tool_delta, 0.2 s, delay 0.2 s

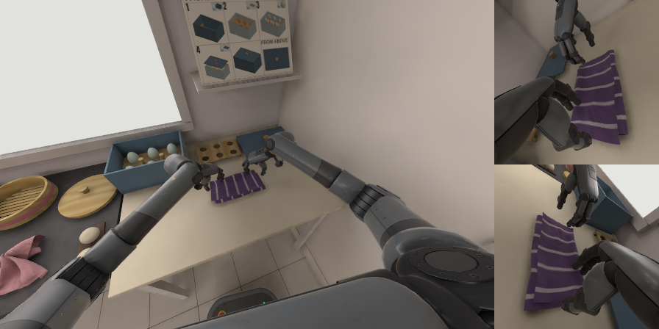R 38 609 505, 1 100 -1, -98 1 20, 55, tips 17 11 124, 27 82 125, 6 82 125, -13 40 66. L -150 608 437, 0 100 0, -65 0 -76, 55, tips 17 -11 124, 27 -82 125, 6 -83 124, -13 -40 66. Base. Camera 1456, 0 74 67, 100 0 0

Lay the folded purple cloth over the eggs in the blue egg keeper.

R512490496500500472501t500500500i500500500m500500500r500500500 L512510496499500528500t500499500i500500500m500500500r500500499 B500500500
